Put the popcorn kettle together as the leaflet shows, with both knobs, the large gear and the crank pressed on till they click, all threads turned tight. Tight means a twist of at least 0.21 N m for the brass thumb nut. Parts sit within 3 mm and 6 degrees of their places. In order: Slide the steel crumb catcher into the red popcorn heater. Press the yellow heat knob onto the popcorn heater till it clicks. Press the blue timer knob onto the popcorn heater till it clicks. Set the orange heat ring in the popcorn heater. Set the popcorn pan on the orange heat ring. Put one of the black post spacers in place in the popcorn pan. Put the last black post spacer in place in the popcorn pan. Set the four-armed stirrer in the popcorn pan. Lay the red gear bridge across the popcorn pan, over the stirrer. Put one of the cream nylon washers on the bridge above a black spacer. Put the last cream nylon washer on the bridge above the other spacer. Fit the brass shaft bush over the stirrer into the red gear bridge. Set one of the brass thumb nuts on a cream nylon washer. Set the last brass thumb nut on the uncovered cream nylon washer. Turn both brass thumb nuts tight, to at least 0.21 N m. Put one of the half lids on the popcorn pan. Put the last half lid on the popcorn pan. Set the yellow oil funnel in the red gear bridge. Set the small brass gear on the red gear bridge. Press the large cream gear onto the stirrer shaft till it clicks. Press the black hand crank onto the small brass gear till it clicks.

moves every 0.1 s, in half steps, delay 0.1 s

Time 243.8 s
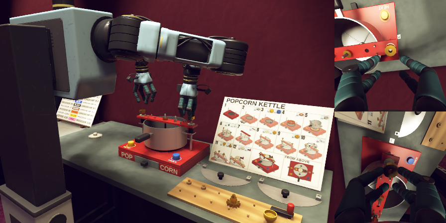C514 R521566498491600503465499406025t519481631i519522631m481514629r481488629e543505422 L473558539506600506428500569039t519528631i519472631m481472631r481528631e394502545

Ri500494498m500504501r500496501
Rm500503501
Rt500505498i500492498m500499500r500501500
Rt500507498i500489497m500496499r500504499
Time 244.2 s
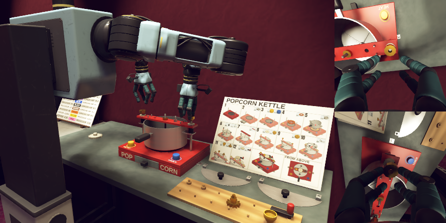C514 R521566498491600503465499406026t519481631i519522631m481517630r481485630e543505422 L473558539506600506428500569039t519528631i519472631m481472631r481528631e394502545

R498498500500498498500t500508497i500487496m500495498r500505498
R500496502m500495498r500505498
R499496504503500496500t500507498m500498499r500502499
R500498502t500506498i500488497
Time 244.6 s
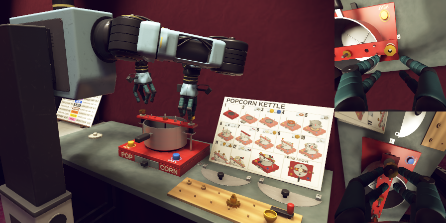C514 R521566498492600503466500406025t519481631i519522631m481512628r481490628e543505422 L473558539506600506428500569039t519528631i519472631m481472631r481528631e394502545

R498502502i500489497m500501501r500499501
R498506500
R498510500m500502501r500498501
R498512498i500490497
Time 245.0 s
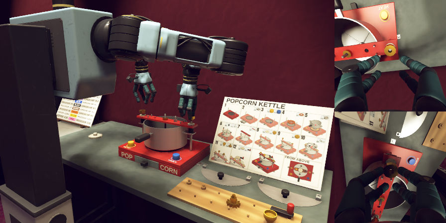C514 R521567499493600504465501406025t519481631i519522631m481513629r481489629e543506422 L473558539506600506428500569039t519528631i519472631m481472631r481528631e394502545

R498512498t500505499
R498512498
R498510498
Rm500501500r500499500
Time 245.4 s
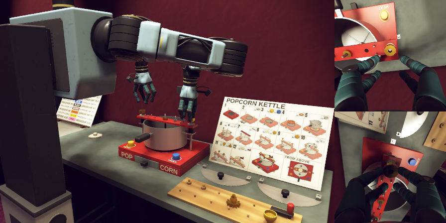C514 R521569498493600504465501406025t519481631i519522631m481513629r481488629e543507422 L473558539506600506428500569039t519528631i519472631m481472631r481528631e394502545

Ri500491497
R498500500i500492498m500502500r500498500
hold
Rt500506498i500490498m500499500r500501500
Rt500507498i500488497m500497499r500503499
Rt500508498i500486496m500496499r500504499 L498508498
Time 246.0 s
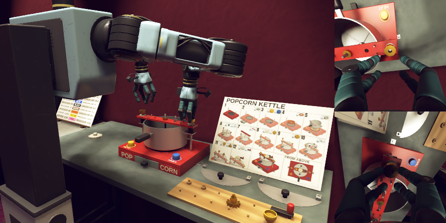C514 R521569498493600504465501406025t519481631i519522631m481514629r481488629e543507422 L473558539506600506428500569039t519528631i519472631m481472631r481528631e394502545

Ri500487496 L498522498
Rt500507498i500488497m500499500r500501500 L498538498
Rt500505498i500490497m500502500r500498500 L498550498502500500500
Rt500504499i500492498m500504501r500496501 L498552498
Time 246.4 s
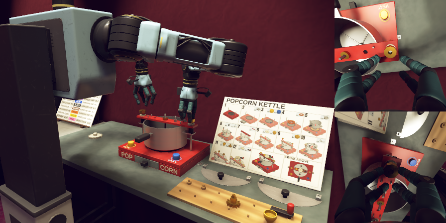C514 R521569498493600504465501406025t519481631i519522631m481512628r481490628e543507422 L473563539506600506428500569039t519528631i519472631m481472631r481528631e394504544

Rt500503499i500493498m500505501r500495501 L498548498
Rt500504499i500492498m500503501r500497501 L496536497
Rt500506498i500488497m500498500r500502500
Rt500508497i500486495m500494498r500506498
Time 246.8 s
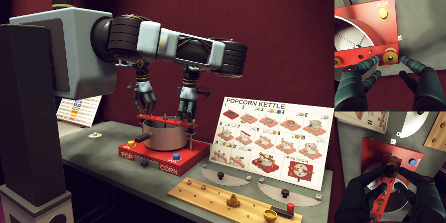C514 R521569498493600504465501406025t519481631i519522631m481516629r481486629e543507422 L473569539506600506428500569039t519528631i519472631m481472631r481528631e394506544

Rt500509497i500485495
Rt500508498i500486496m500496499
Rt500507498i500487496m500499500r500501500
Ri500488497m500501501r500499501
Ri500487496m500501500r500499500 Lt500495500i500505500m500505500r500490500
R498500500500498500500
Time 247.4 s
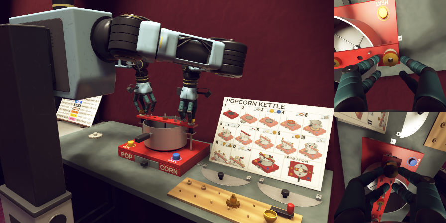C514 R521570498493600504465501406025t519481631i519522631m481511628r481491628e543507422 L473570538506600506428500569039t519528631i519472631m481472631r481528631e394507544

Lt500495500i500505500m500505500r500495500
Lt500495500i500505500m500505500r500496500
R498500500500500500500t500508498i500485496m500499500r500502500 Lt500495500i500505500m500505500
Rt500509497i500484495m500498499 Lt500499500i500501500m500501500r500499500
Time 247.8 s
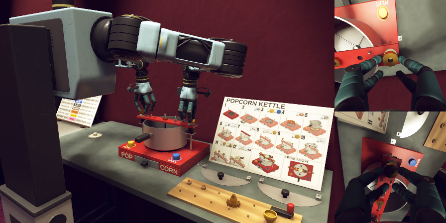C514 R521570498493600503466501406025t519481631i519522631m481511628r481491627e543507422 L473570539506600506428500569028t519522631i519478631m481478631r481520631e394507544

R498498500500512500500r500502499 L500500498500510500500t500495498i500508498m500507498r500492498
R498498502500530500500i500485496m500499500r500501500 L503500494500530500500t500490496i500515495m500513495r500486495
R501498504500562500500t500508498i500486496m500500501r500499500 L506500491500562500500t500487495i500520492m500518493r500482492
R505498509500598500500e499500504 L507498485500600500500
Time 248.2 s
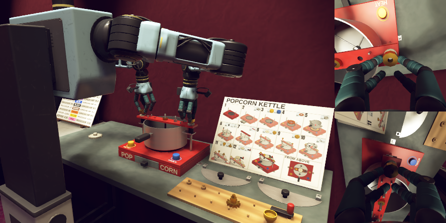C514 R521570499493600504458501409024t519481631i519522631m481510627r481492627e543507422 L474570538506600506433500575025t519521631i519480631m481487629r481511629e394506544

R511498510500628498500t500507498i500487496m500501501e499500504 L505498481500628500500t500486495i500520492r500491496
R514498511500644498500i500488497m500502501r500498501 L504498478500644500500i500519493r500494498
R517498507500652498500t500506498i500490497m500503501r500497501 L498498475500650500500t500486496
R520498503500654500500i500491498m500504501r500496502 L494498475500654500500t500487496m500505498r500495498
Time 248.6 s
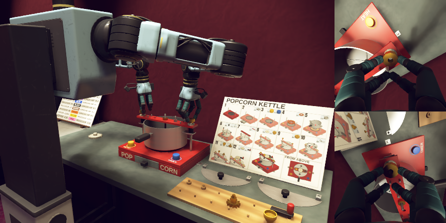C514 R523569501497600507412501452025t519481631i519522631m481511628r481491628e543507422 L475570536508600501492500600024t519520631i519480631m481493626r481505626e394506544

R520500499500656500500t500505498 L490498476500654500500
R519500495500656500500t500506498i500491497 L485498479500654500500t500488496i500517494m500504499r500496499
R518498491500656498500t500508498i500488496m500499499r500502499e497506506 L483498483500654500500i500516495m500503499r500497499e506488501
R516498487500654498500t500509497i500486495m500496498r500505498e497506506 L480498485498656500500t500489497i500515495m500502499r500498499
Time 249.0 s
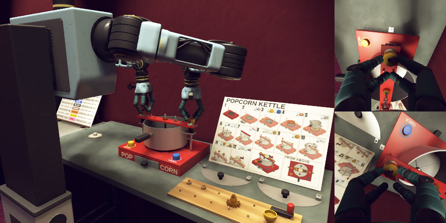C514 R527570501503600507405501532025t519480631i519521631m481514629r481488629e542509422 L473570532506600495567500574024t519520631i519480631m481492627r481505627e394505544

R515498484500654498500t500510497i500485495m500494498r500506497e497506506 L477498490500656500500m500502499
R511498482500654498500e497508504 L475498494500656500500t499490497i500514495m500501499r500499499
R508498479500654498500m500498499r500502499e497508504 L474498498500654500500m500501500
R502498478500654498500i500487495r500499500 L475498502500654502500t499491497i500513496m500500501r500501500
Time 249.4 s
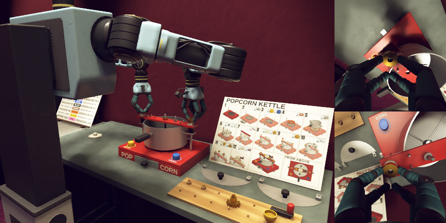C514 R530570498508600501468501595024t519480631i519521631m481509627r481493627e542510422 L470570531500600492600500491024t519520631i519479631m481492627r481506627e395503544

R498498477500656500500t500509497i500488496m500502500r500498501 L477498506500654502500i500512496
R494498477500656500500m500502501 L480498511500654500500t500492498
R489498478500656500500 L481498515500656500500
R485498481500654498500t500510497i500486496m500499500r500501500e496512501 L485498518500656500500
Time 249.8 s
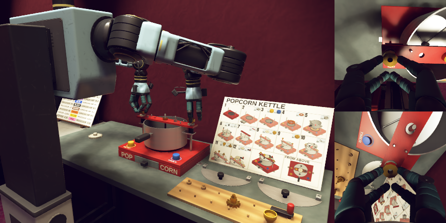C514 R529570495507600496538501593025t519480631i519521631m481510627r481492627e541512422 L467570532494600494570500428025t518520631i519479631m481491628r481507627e395502544

R482498485498654498500e496512501 L490498521500656500500m500499500r500501501
R480498487498654498500e496512501 L494500521500654500500t500493498i500511497m500498500
R477498490500656500500i500487496e496514501 L501500520500654500500i500510497r500502501
R476498496500656500500 L505498521500654500500t500494498m500498500
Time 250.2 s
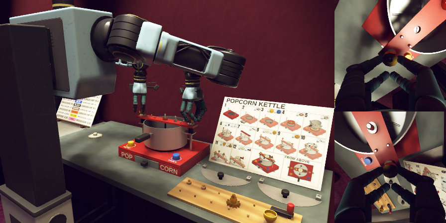C514 R527570492502600492593501536024t519480631i519521631m481509627r481492627e541514422 L466570536492600500495500400025t519520631i519479631m481491628r481508628e395500544

R476498500500656500500t500509497i500488496m500501500r500499500 L509498518500654500500
R477498504500654498500i500489497m500502501r500498501 L512498516502654500500t500493498i500511497
R479498507500642498500t500508498i500490497m500503501r500497501 L514498512502642500500t500491498i500513496m500503499r500497499
R485500508500618500500i500489497m500502501r500498501 L513498508502618500500t500490497i500515495m500505498r500496498
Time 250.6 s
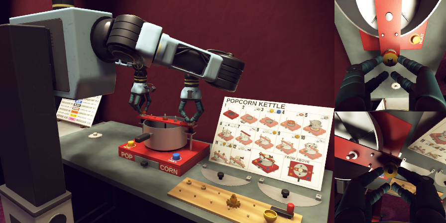C514 R523570493496600493590501456025t519480631i519521631m481510628r481492627e540517421 L467570539495600506424500435025t519520631i519479631m481489628r481509628e396499545

R489498506500584500500 L510498504500584500500r500496498
R493498503500548500500 L504498501500548500500t500491497i500514495m500502499r500498499
Lt500492498i500512496m500499501r500500501
Ri500490497 L500498500500508500500m500498501r500501501
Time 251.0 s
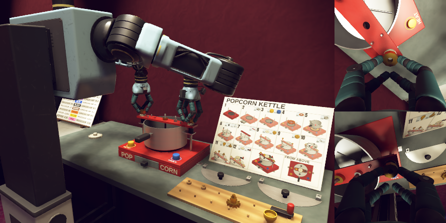C514 R522570494493600495562501422025t518480631i519521631m481511628r481490628e539518421 L469570540498600508403500474024t519520631i519479631m481492627r481506627e396498545

Rm500501500r500499500 Lt500493498i500511497r500502501
Li500510497m500498501
Rt500507498 Lt500494498i501509497m500497501r500503501
R498500498t500504499i500495499 Lt500497499i500505499m500499500r500501500
Rt500501500i500501500m500499500r500501500 Lt500499500i500501500m500501500r500499500
R499500496500490500500t500498500i500502500m500502500r500498500 L496500497500488500500t500502500i500498500m500499500r500501500
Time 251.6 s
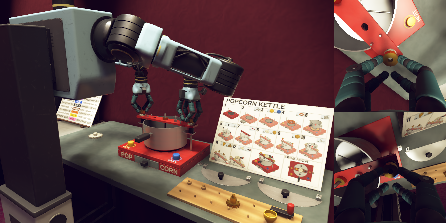C514 R522570494493600496561501421026t518480631i519522631m481512628r481489628e539518421 L469570540498600508403500476026t519521631i519479631m481489628r481509628e396498545

R501498494500470500500t500496500i500504500m500504500r500496500 L492500497500468500500t500504500i500496500m500497500r500503500
R506498491500438500500t500492499i500507499m500510501r500488501e503488505 L489500494500432500500t500508499i500492499m500488501r500513501
R510498489500402500500i500505500m500511502r500487502e505482505 L484498489500394500500t500506500m500487502r500515502
R516500490500372500500t500497500i500502500m500510502r500489502 L482498485500364500500t500502500i500497500m500488502r500514502
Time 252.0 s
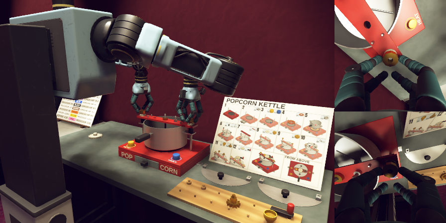C514 R523570493495600494579501439038t518473631i519527631m481520629r481481629e540517421 L468570539496600507413500450039t519528631i519473631m481481629r481517629e396499544

R518500491500356502500m500507502r500493502 L483498481500346500500
R521498495500348502500r500496501 L485500479500340500500m500495501r500505501
R520498499500346502500 L490500476500336500500i500501500r500503501e498508500
R520498503500344500500r500498500 L494500475500336500500
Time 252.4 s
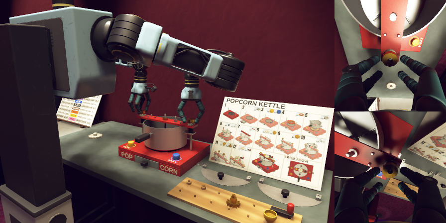C514 R526570492500600492599501512039t518472631i519527631m481526631r481474631e541515421 L466570536492600502477500403039t519527631i519472631m481474631r481526631e396500544

R519498507500344500500m500501500e505482507 L500498476502336500500
R516498513500344500500e505480507 L506498477500336500500
R513498516500344500500e505480507 L510498477500336500500
R509498520500344500500e503486507 L513500482500334500500
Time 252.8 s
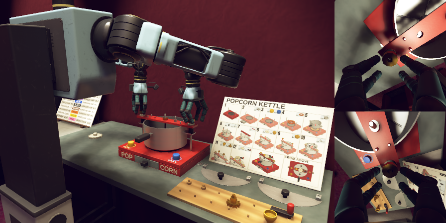C514 R529570494505600494567501574039t518473631i519527631m481527631r481473631e541512422 L466570533493600496551500414039t519527631i519472631m481473631r481527631e395501544

R505498521500344502500e503486505 L517500485500334500500
R501498520500346502500e503486505 L520498491500334500500
R494500521500346502500 L521500495500336500500
R491500519502346500500 L522498500500336500500
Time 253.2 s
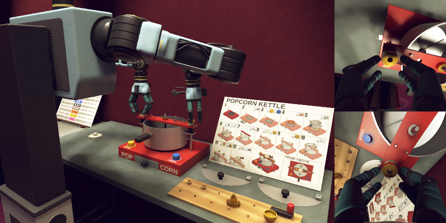C514 R530570497508600500481501598039t518473631i519527631m481527631r481473631e542510423 L470570531499600492600500494039t519527631i519472631m481473631r481527631e395503544

R487498518502344500500 L521498506500336500500
R483498515502344500500 L519498509500336500500
R480498513500344500500 L516500513500334498500
R476498508500344500500e501490504 L511500518500334498500
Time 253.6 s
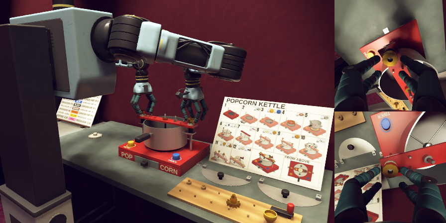C514 R528570500505600506415501553039t518473631i519527631m481527631r481473631e542509422 L474570532506600494569500573039t519527631i519472631m481473631r481527631e395505544

R475498504500344500500e501490504 L507500519500334498500
R476498498500344500500e502490502 L502498523500336500500
R477498494500346502500e502492502 L496498524500336500500
R477498490500346502500e502492502 L494498521500350500500
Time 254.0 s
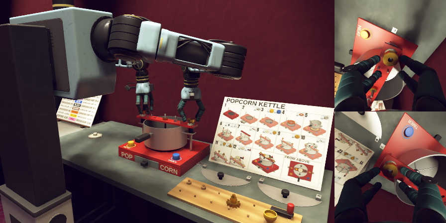C514 R524570501499600507404501473039t518473631i519527631m481527631r481473631e542507422 L475570536508600501488500599039t519527631i519472631m481473631r481527631e394506544

R480500487500346502500e502492502 L491500515500374500500
R482498485502358502500 L492500511500412500500
R486498486502382500500 L493500505500448500500
R490498488502416500500
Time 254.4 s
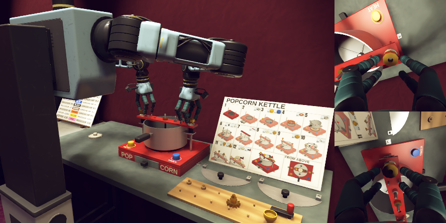C514 R522570499494600505443500418039t518473631i519527631m481527631r481473631e543506422 L474570538506600505439500579039t519527631i519472631m481473631r481527631e394507544

R495500491500450500500
R497500495
hold
hold
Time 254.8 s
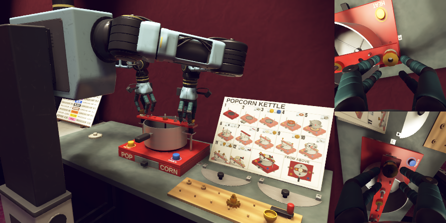C514 R521570498493600503469500405039t518473631i519527631m481527631r481473631e543506422 L474570538506600505434500575039t519527631i519472631m481473631r481527631e394507544

hold
hold
Rt500505500i500494500m500495500r500504500 Lt500495500i500505500m500505500r500495500
hold
Rt500506500m500495500r500504500 Lt500495500i500505500m500505500r500495500
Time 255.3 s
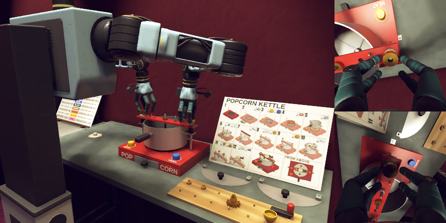C514 R521570498493600503469500405032t518476631i519524631m481524631r481475631e543506422 L474570538506600505434500575032t519524631i519475631m481476631r481524631e394507544

Rt500506500i500494500m500495500r500504500 Lt500495500i500505500m500505500r500495500
Ri500499500m500495500r500504500 Lt499500500i500505500m500505500r500496500
R498498500500504500500t500500499r500504500 L498498498500502500500t500497499i500504499m500504499r500496499
R500498502500520500500t500503499i500496499m500499500r500501500 L501498496500520500500t500492497i500512496m500510496r500490496
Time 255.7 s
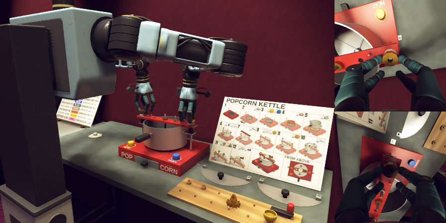C514 R521570498493600503468500405028t518479632i519523632m481519631r481479631e543506422 L474570538506600505434500575029t519523631i519478631m481481631r481519631e394507544

R501498504500546500500t500508497i500488496m500493497r500507498 L501498492500544500500t500486495i500518493m500516493r500484493
R505498509500582498500t500513496i500481493m500486494r500513495 L504498487500582500500i500519493m500515494r500485494
R508498512500614498500t500515495i500477491m500483493r500517493 L505498483500614498500t500486496i500520493m500511496r500489496
R512498512500638498500r500513495e499502504 L504498478500638498500m500505498e504488501
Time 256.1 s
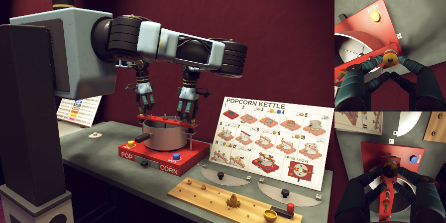C514 R522570499494600505439500421025t518480631i519521631m481508627r481490627e543507422 L474570537507600503463500593025t519521630i519479631m481494626r481506626e394506544

R517498509500648498500r500507498 L500498476500648500500
R519498505500654498500i500479492m500497499r500503499 L494498475500654500500
R520498501500654498500t500512496i500481493m500498500r500502500 L490498476500654500500
R521498497500654498500t500511496i500482494m500499500r500501500 L486498477500656500500
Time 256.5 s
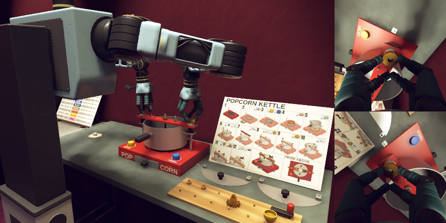C514 R525570501500600507401501488025t518480631i519521631m481506626r481493627e542508422 L474570534507600497540500592025t519521631i519479631m481494626r481506626e395505544

R519498493500654498500t500510497i500483494m500500501r500499500 L483498481500654500500
R518498489500656498500i500484495m500501500r500499500e497506504 L478498484500654500500
R517498485500656498500t500509498i500485496m500502501r500498501e497506504 L478498488500654500500
R513498482500656498500i500486496r500498501e497506504 L475498494500654500500
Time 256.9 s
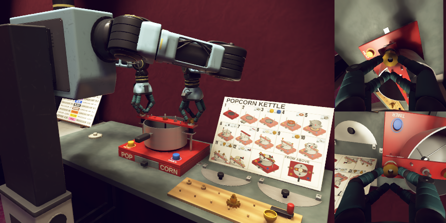C514 R528570500506600505424501565025t518480631i519521631m481507627r481491627e542509422 L472570531502600492594500534025t519521631i519479631m481494626r481506626e395504544

R510498479500654498500t500508498m500502501e497508504 L474498498500656500500
R506498479500654498500i500487496m500502501r500498501e497510504 L475498502500656500500
R500498476500654498500t500507498i500489497m500504501r500497501e498510502 L477498506500656500500
R496498477500654498500t500506498i500490497m500504501r500496501 L480498511500654500500
